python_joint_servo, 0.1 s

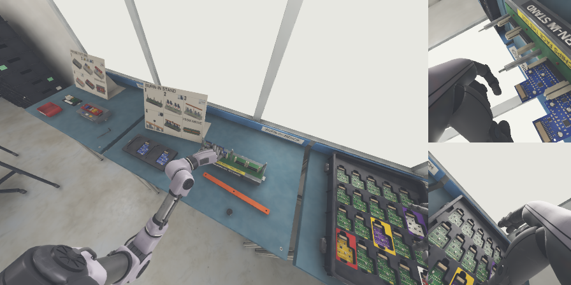R joints 24 34 110 24 -77 0, 593 -449 250, 30 -21 -93, 95 12 28, 96, tips 15 -12 123, 26 105 124, 5 106 125, -16 106 122, -40 102 103. L joints -3 5 122 30 -40 -103, 563 260 167, 93 32 -21, -33 94 -3, 24, tips 15 -20 109, 23 -74 110, 5 -44 74, -11 -40 66, -27 -38 59. Torso joints 489. Base. Camera 222 39 744, 50 32 -80, 53 -85 0
right.servo_j([0.414, 0.597, 1.914, 0.425, -1.337, -0.001])
right.gripper.move(0.096)
right.move_thumb(0.015, -0.012, 0.123)
right.move_index(0.026, 0.105, 0.124)
right.move_middle(0.005, 0.106, 0.125)
right.move_ring(-0.016, 0.106, 0.122)
right.move_little(-0.040, 0.102, 0.103)
left.servo_j([-0.054, 0.094, 2.134, 0.523, -0.704, -1.790])
left.gripper.move(0.024)
left.move_thumb(0.015, -0.020, 0.109)
left.move_index(0.023, -0.074, 0.110)
left.move_middle(0.005, -0.044, 0.074)
left.move_ring(-0.011, -0.040, 0.066)
left.move_little(-0.027, -0.038, 0.059)
torso.move(0.489)
base.move(0.000, 0.000, 0.000)

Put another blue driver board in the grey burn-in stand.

right.servo_j([0.413, 0.596, 1.914, 0.423, -1.337, -0.001])
left.servo_j([-0.057, 0.200, 2.171, 0.526, -0.820, -1.596])
left.move_thumb(0.016, -0.021, 0.109)
left.move_index(0.024, -0.073, 0.109)
left.move_middle(0.005, -0.044, 0.073)
